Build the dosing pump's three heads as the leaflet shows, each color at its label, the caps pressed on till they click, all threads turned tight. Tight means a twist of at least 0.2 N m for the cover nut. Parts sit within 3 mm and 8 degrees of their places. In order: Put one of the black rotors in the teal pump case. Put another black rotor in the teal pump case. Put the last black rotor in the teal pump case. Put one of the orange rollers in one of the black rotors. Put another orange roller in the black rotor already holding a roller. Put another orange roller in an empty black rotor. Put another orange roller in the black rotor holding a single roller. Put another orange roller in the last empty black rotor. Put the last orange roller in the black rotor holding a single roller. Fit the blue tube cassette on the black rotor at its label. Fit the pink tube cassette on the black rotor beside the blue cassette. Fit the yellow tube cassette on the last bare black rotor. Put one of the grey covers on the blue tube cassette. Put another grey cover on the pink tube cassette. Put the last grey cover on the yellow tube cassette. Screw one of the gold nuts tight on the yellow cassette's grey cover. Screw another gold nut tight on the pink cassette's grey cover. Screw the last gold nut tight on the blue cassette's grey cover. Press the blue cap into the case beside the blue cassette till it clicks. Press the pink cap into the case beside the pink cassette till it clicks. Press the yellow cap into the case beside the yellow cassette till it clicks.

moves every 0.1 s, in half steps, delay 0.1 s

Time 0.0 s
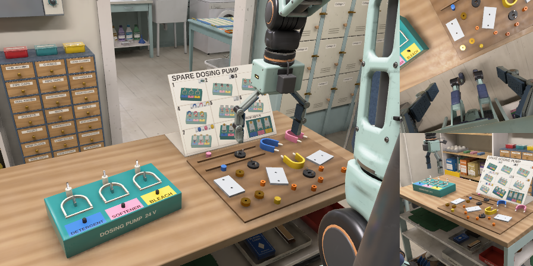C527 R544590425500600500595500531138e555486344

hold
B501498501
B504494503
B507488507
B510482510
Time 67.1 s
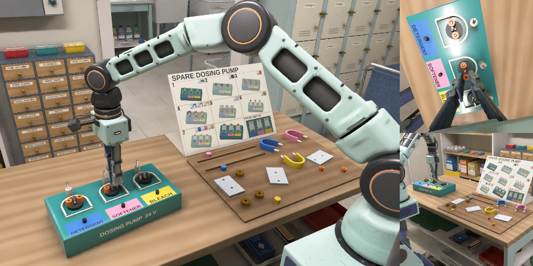C527 R448630436500600501441500581014e526527411

R500514500
R500514500
R500512500
R500508500
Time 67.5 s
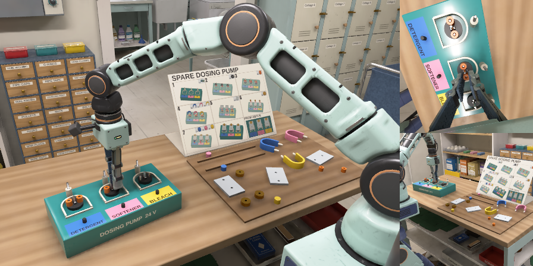C527 R448633436501600501441500581014e525528411

hold
hold
R500500500500500500514
hold
hold
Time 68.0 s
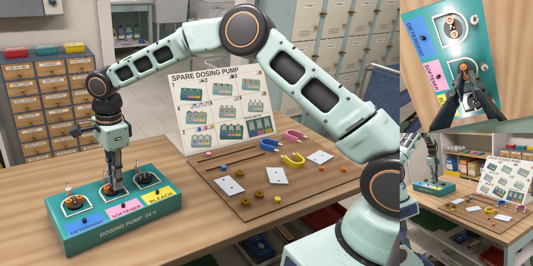C527 R448633436500600501441500581017e525528411

hold
hold
hold
R502470501500502500500
R509440503500504500506
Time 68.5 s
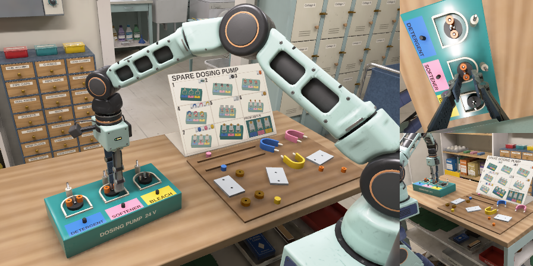C527 R448632436501600501442500581028e526527411

R542426514500512500500
R580436527498520499500
R608460536498526499500
R624490540500528500500
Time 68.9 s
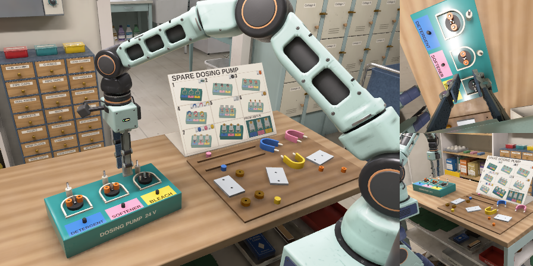C527 R460618440500600501451499587034e538514410

R630508540500530500500
R628512539498532499500
R629514542499534497500
R626514540499536497500
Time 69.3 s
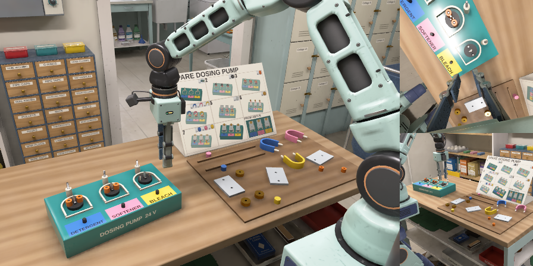C527 R488619449499600500473499596034e554503409

R628514541499538497500
R628512541499536497500
R628514541501538498500
R626514540500538500500
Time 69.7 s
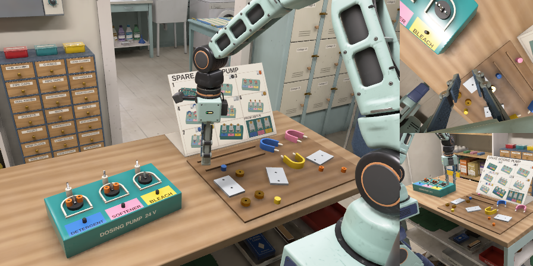C527 R516622458500600500500500600034e566498408

R628514541500538500500
R629512542501540498500
R624512540499538497500
R628514541499538497500
